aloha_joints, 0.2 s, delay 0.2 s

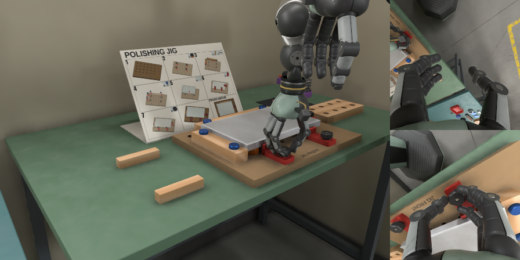R joints 78 -1 -105 89 -76 -12 157, 416 69 59, 1 -1 -100, 92 39 0, 33, tips 0 -22 145, 23 12 144, 0 29 148, -23 10 143. L joints 139 67 -128 134 -84 18 72, 381 333 304, 0 0 -100, -19 98 0, 54, tips 0 37 145, 23 -35 146, 0 -35 146, -23 -35 146. Torso joints 868. Base. Camera 475 886 405, 20 -91 -36, -98 -22 0
[2.434, 1.170, -2.240, 2.336, -1.463, 0.316, 1.264, 0.42, 0.000, 0.037, 0.145, 0.023, -0.035, 0.146, 0.000, -0.035, 0.146, -0.023, -0.035, 0.146, 1.370, -0.015, -1.829, 1.553, -1.322, -0.206, 2.738, 0.26, 0.000, -0.022, 0.145, 0.023, 0.012, 0.144, 0.000, 0.029, 0.148, -0.023, 0.010, 0.143, 0.868, 0.000, 0.000, 0.000]

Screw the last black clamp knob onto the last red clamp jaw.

[2.435, 1.171, -2.240, 2.336, -1.463, 0.316, 1.264, 0.43, 0.000, 0.037, 0.145, 0.023, -0.036, 0.146, 0.000, -0.034, 0.146, -0.023, -0.035, 0.146, 1.370, -0.015, -1.829, 1.553, -1.322, -0.206, 2.738, 0.33, 0.000, -0.030, 0.144, 0.023, 0.028, 0.146, 0.000, 0.030, 0.146, -0.023, 0.027, 0.146, 0.868, 0.000, 0.000, 0.000]
